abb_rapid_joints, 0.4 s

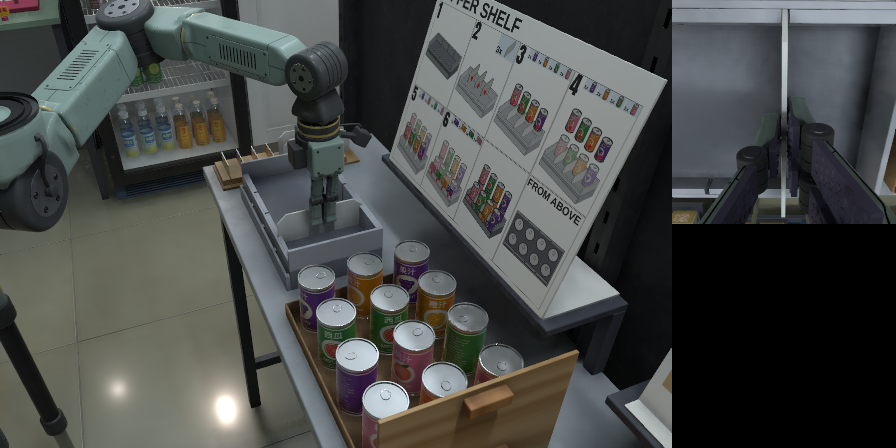R joints -59 104 85 116 75 88 -57, 657 -4 84, 0 0 -100, 0 -100 0, 4. Torso joints 619. Base. Camera 385 -776 655, 29 75 -59, 93 -37 -1
MoveAbsJ [-59.3,104.4,84.6,116.0,74.6,88.4,-57.4], vmax, fine, tool0;
g_MoveTo 4.4;
Set_torso [618.7];
Set_base [0.0,0.0,0.0];

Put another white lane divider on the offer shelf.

MoveAbsJ [-59.3,104.4,84.6,116.0,74.7,88.3,-57.6], vmax, fine, tool0;
g_MoveTo 16.0;
Set_base [0.1,0.0,0.0];
